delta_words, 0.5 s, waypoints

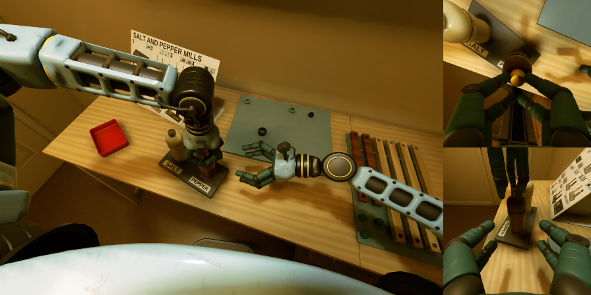R 68 450 231, -90 38 24, 26 0 97, 66, tips 19 -41 131, 19 41 131, -19 41 131, -19 -41 131. L -47 427 241, 0 100 0, 100 0 6, 19, tips 18 18 131, 19 -17 131, -19 -8 128, -19 8 128. Base. Camera 608, 0 84 54, 100 0 0

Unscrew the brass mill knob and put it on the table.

R right 0 tipaway 0 close 1t500500500i500500500m500500500r500500500 L right 18 away 14 ccw 71 close 14t500497499i500506498m500497501r500503501 B500500500
